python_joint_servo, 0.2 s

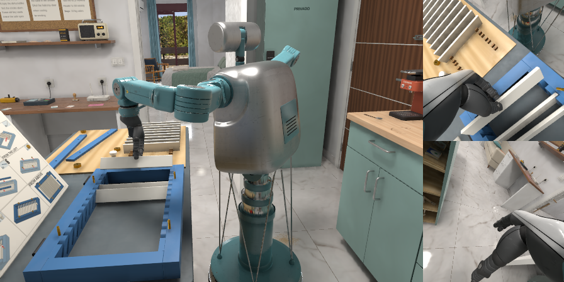R joints 28 112 -79 143 -10 -32 102, 261 -394 795, -8 0 -100, 100 0 -8, 96, tips 15 -12 123, 21 106 124, 4 106 125. L joints 89 120 -72 130 99 -94 -42, 205 508 975, -37 49 -79, -47 63 62, 3, tips 15 -38 125, 21 -55 126, 4 -56 125. Torso joints 245. Base. Camera -499 1140 1340, 52 -79 -33, -84 -54 -2
right.servo_j([0.483, 1.948, -1.384, 2.494, -0.172, -0.564, 1.784])
right.gripper.move(0.096)
right.move_thumb(0.015, -0.012, 0.123)
right.move_index(0.021, 0.106, 0.124)
right.move_middle(0.004, 0.106, 0.125)
left.servo_j([1.560, 2.088, -1.262, 2.276, 1.723, -1.635, -0.725])
left.gripper.move(0.003)
left.move_thumb(0.015, -0.038, 0.125)
left.move_index(0.021, -0.055, 0.126)
left.move_middle(0.004, -0.056, 0.125)
torso.move(0.245)
base.move(0.000, 0.000, 0.000)

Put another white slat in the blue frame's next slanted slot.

right.servo_j([0.483, 1.948, -1.383, 2.494, -0.171, -0.564, 1.784])
left.servo_j([1.552, 2.115, -1.306, 2.272, 1.695, -1.593, -0.763])
left.gripper.move(0.000)
left.move_thumb(0.017, -0.055, 0.118)
left.move_index(0.020, -0.044, 0.122)
left.move_middle(0.004, -0.051, 0.123)
